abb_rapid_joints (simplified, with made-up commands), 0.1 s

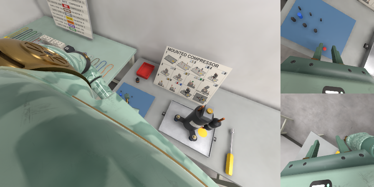R joints 42 80 -51 107 111 -125 8, 327 -514 321, -19 -31 -93, -87 50 1, 55. L joints 35 51 -109 117 23 -96 -21, 241 280 83, 46 25 -85, 49 -87 1, 29. Torso joints 487. Base. Head 44 59. Camera 75 47 748, 37 36 -86, 69 -72 0
T_ROB_R: MoveAbsJ [41.6,79.6,-50.8,106.8,111.2,-124.7,8.2], v10, fine, tool0;
T_ROB_R: g_MoveTo 55.0;
T_ROB_L: MoveAbsJ [35.4,51.4,-108.7,116.7,22.7,-95.7,-20.9], v10, fine, tool0;
T_ROB_L: g_MoveTo 29.4;
Set_torso [486.5];
Set_base [0.0,0.0,0.0];
Set_head [44.0,59.0];

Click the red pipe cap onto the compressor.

T_ROB_L: MoveAbsJ [34.4,50.9,-109.1,114.8,20.6,-94.7,-19.9], v100, fine, tool0;
Set_base [0.0,0.1,0.0];
Set_head [43.9,59.0];
